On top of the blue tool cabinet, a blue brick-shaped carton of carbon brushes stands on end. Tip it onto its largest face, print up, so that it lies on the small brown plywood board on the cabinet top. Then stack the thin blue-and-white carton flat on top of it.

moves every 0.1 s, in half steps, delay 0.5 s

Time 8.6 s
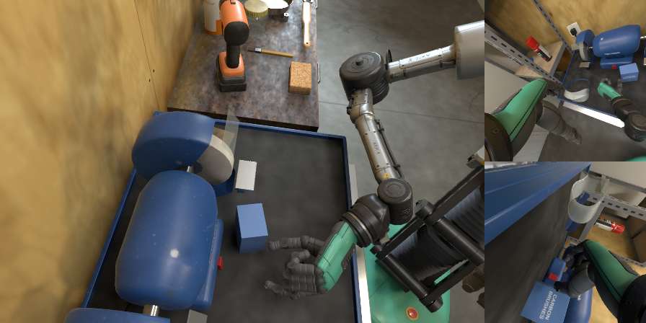C556 R524631285409539511488500401045t515506625i515588626m506544575r490540566l479539560e578616387 L570569274500600500579500562096t515512623i521394624m504394625r487393622l472396602e657547242

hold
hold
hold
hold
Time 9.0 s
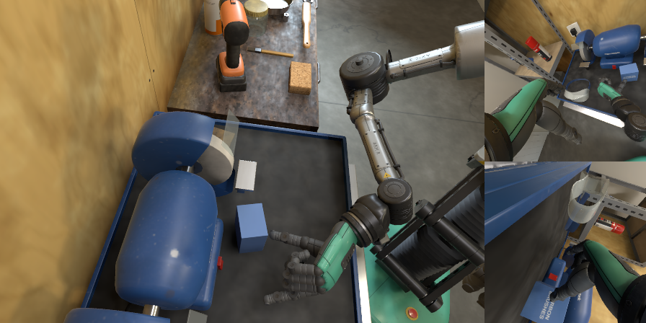C556 R524631285409539511488500401066t515491624i515601625m506544575r490540566l479539560e578616387 L570569274500600500579500562096t515512623i521394624m504394625r487393622l472396602e657547242

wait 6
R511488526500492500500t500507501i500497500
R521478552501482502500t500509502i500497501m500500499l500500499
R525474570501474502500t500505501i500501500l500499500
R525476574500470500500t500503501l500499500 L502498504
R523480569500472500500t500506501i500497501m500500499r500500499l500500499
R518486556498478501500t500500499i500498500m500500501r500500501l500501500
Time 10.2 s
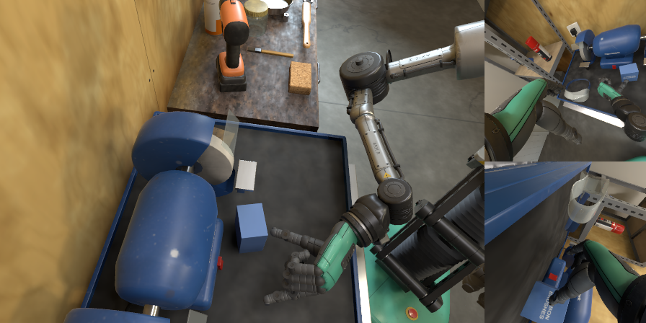C556 R524631285409540510489500401069t515489623i515601625m506544575r490540566l479539560e578615390 L570569274500600500579500562096t515512623i521394624m504394625r487393622l472396602e657547242

R511492532500488500500t500501500i500499500m500500501r499500500
Rt500497499i500503499r500500501
R500500500i500501499
hold
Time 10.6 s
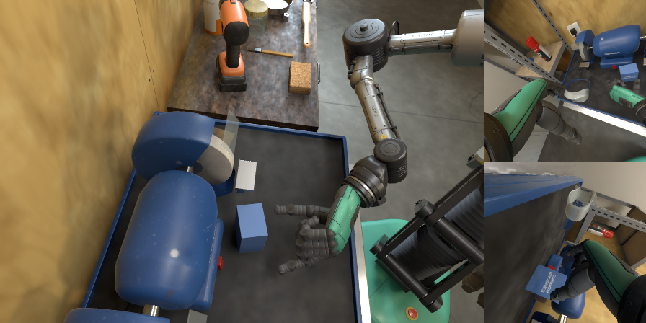C556 R529626299408539493508500400060t515496625i515599626m506544574r490540566l479538560e581600413 L570568274500600500579500562096t515512623i521394624m504394625r487393622l472396602e657547242

R497502499t500503500i500498500
R478510500t500506500i500495500
R456518497t500506500i500495500
R448522494t500505500i500495500
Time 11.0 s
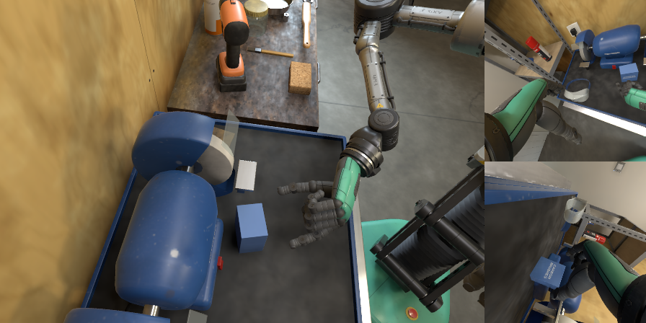C556 R532625305409539486515500401059t515497624i515598626m506544574r490540566l478539560e583594419 L570569274500600500579500562096t515512623i521394624m504394625r487393622l472396602e657547242

R453522494t500505500i500495500
R462516496t500505500i500495500
R472510498t500505500i500495500
R486504498t500505500i500495500
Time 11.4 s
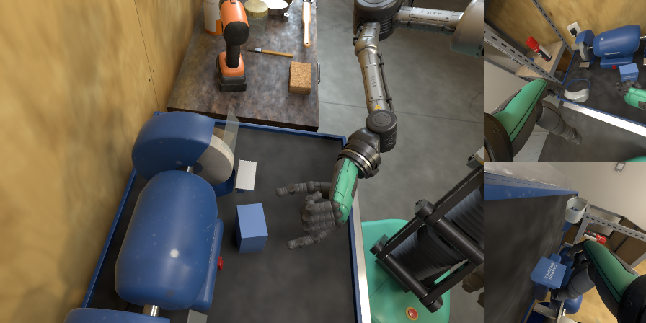C556 R528626305409539486515500401053t515501624i515594626m506544574r490540566l478539560e582596417 L570568274500600500579500562096t515512623i521394624m504394625r487393622l472396602e657547242

R496502500t500505500i500495500
Rt500504500i500495500
Rt500499500i499500500
Rt500503500i500496500m500500499r500500499
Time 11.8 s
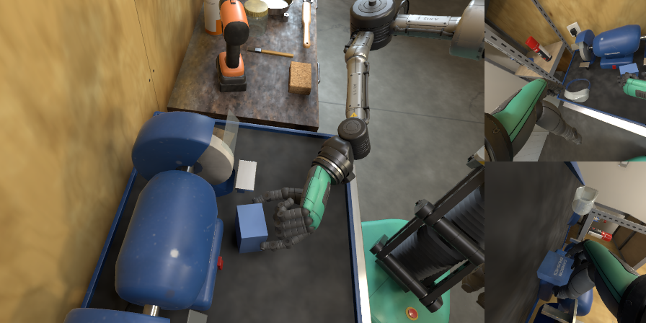C556 R519631303409539486515500401044t515507624i515588625m506544574r490540566l478539560e581599414 L570569274500600500579500562096t515512623i521394624m504394625r487393622l472396602e657547242

Rt501508500i501492500m500500497r500500497l501500498
Rt501512499i501488499
Rm500500497r500500497l501500497
Rt501513499i501488499m500500497r500500497
Rm500500497r500500497l500500498
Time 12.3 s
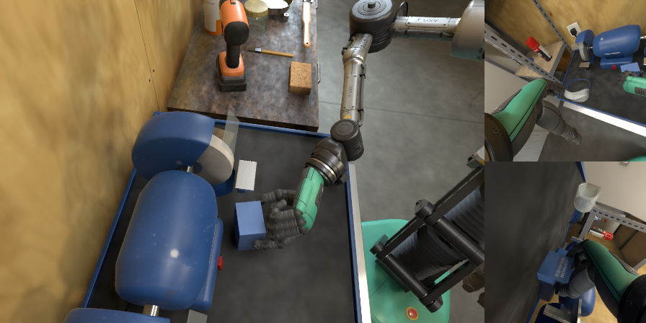C556 R517631303409539486515500401038t515511624i515583625m506544574r490540566l478539560e581599414 L570569274500600500579500562096t515512623i521394624m504394625r487393622l472396602e657547242

R502494499m500500497r500500497l500500498e498492501
R502470499m500500497r500500497l500500498e495480503
R505446502
R531442518497502495500m500500497r500501498l500501498
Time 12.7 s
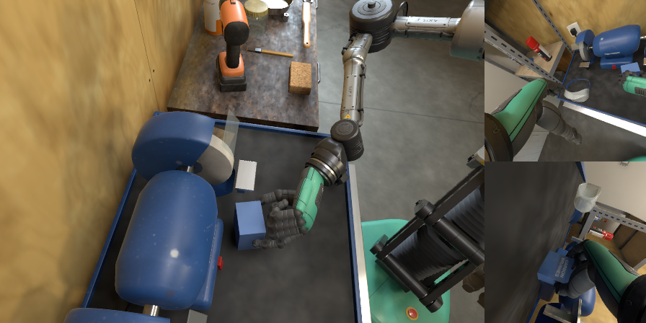C556 R517631303409539486515500401036t515512624i515582625m506544570r490540562l479540557e581599414 L570569274500600500579500562096t515512623i521394624m504394625r487393622l472396602e657547242

R560448535497504488500
R578458551495508476500
R583466560493512463500t501511499m500501498r499501499l500501498
R565472573491516455500
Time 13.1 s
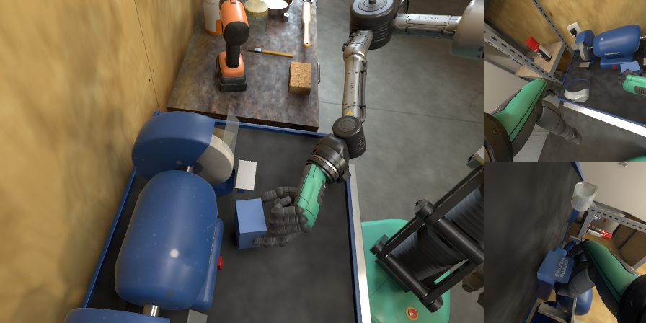C556 R518626303409539486515500401036t515512624i515582625m506544566r491540559l479540554e581596415 L570569274500600500579500562096t515512623i521394624m504394625r487393622l472396602e657547242

R538476586492518453500
R507480588490520453500t500511499i501487499r500501499
R484482586490520453500e563416525
R467484578490520453500e547432510
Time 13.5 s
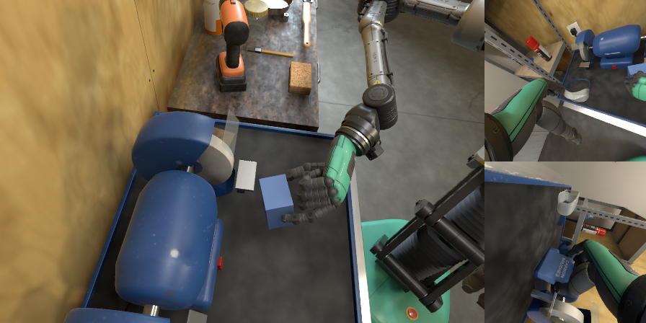C556 R533617314416553489509494401035t515513624i515583625m506544564r490541557l479541552e586581425 L570569274500600500579500562096t515512623i521394624m504394625r487393622l472396602e657547242

R457486572489520454500e530454503
R453492563487522455500
R450496556487522455500
R446502549487522455500
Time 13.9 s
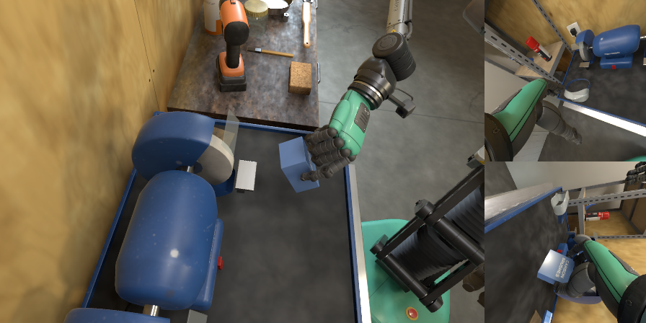C556 R537614332438578495492488401036t515513624i515582625m506545563r490542556l478541551e600559434 L571568274500600500579500562096t515512623i521394624m504394625r487393622l472396602e657547242

R445508543485522456500
R442512537486522458500
R442516531488522457500
R441520525488522457500
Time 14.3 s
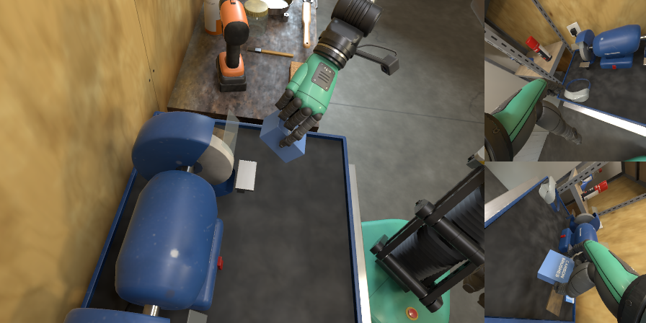C556 R527613347466594496472486405036t515513624i515582625m506545563r490542556l478541551e603555435 L570569274500600500579500562096t515512623i521394624m504394625r487393622l472396602e657547242

R437522522486522458500
R433528522487522460500
R433534522490520465500
R438540519493514477500
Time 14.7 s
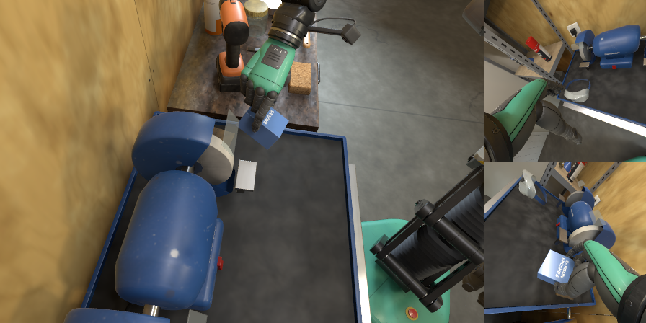C556 R516616355498599489452489413036t515513624i515582625m506545563r490542556l478541551e594566432 L570568274500600500579500562096t515512623i521394624m504394625r487393622l472396602e657547242

R447542515496508487500
R469528509
hold
hold
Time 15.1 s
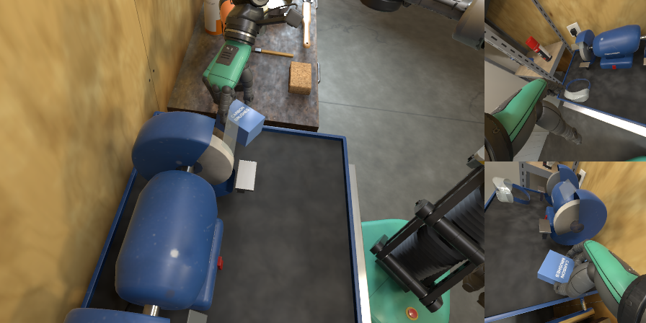C556 R503622359525594477437498422036t515513624i515582625m506545563r490542556l478541551e582585420 L570569274500600500579500562096t515512623i521394624m504394625r487393622l472396602e657547242

hold
hold
hold
R497512495509500505500
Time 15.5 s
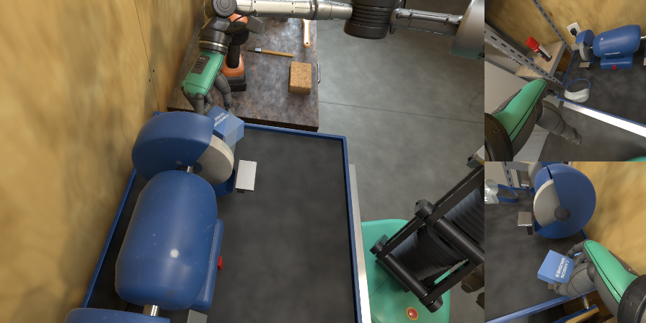C556 R496628360530592475435500424036t515513624i515582625m506545563r490542556l478541551e576591411 L570569274500600500579500562096t515512623i521394624m504394625r487393622l472396602e657547242

R496522491516502505500
R496522493513502505500
R499518498
R500512500
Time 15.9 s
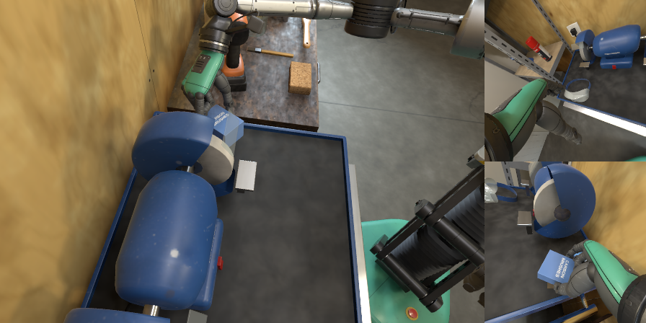C556 R496628361530592475435500424036t515513624i515582625m506545563r490542556l478541551e577590411 L570569274500600500579500562096t515512623i521394624m504394625r487393622l472396602e657547242

hold
hold
hold
R500498500t500506500i500494500
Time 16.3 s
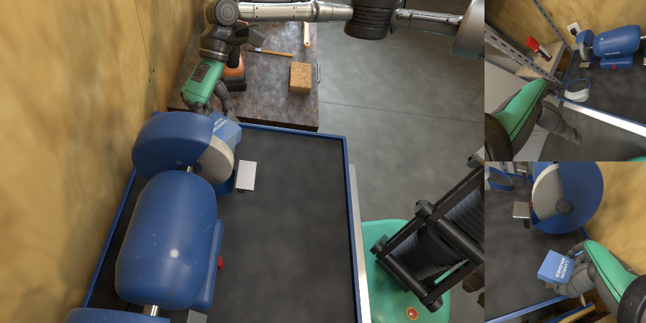C556 R495633360527595483434505425036t515513624i515582625m506545563r490542556l478541551e577591411 L570569274500600500579500562096t515512623i521394624m504394625r487393622l472396602e657547242

R500496500t501500500i500499500
Rt500499500i500501500
Rt500499500i500502500
R502496499t500498500i500502500
R500490500t500498500i500502500
R497468504501498502500t500492500i500507500m500499504r500500503l500500502
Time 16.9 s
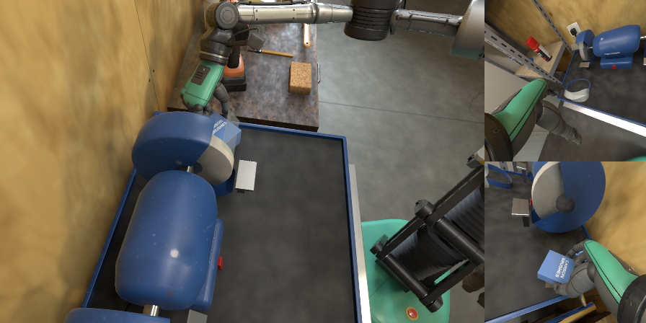C556 R495633360526595483434505425037t515512625i515583626m506545563r490542556l478541551e577591411 L570569274500600500579500562096t515512623i521394624m504394625r487393622l472396602e657547242

R493450504502496504500i500506500m500498507r500499504l500499503
R487454500507488514500m500498507r500497504l501498506
R479470493511480526500m500500506r500499505
R474484488514474533500m500501504r500500504l500500503
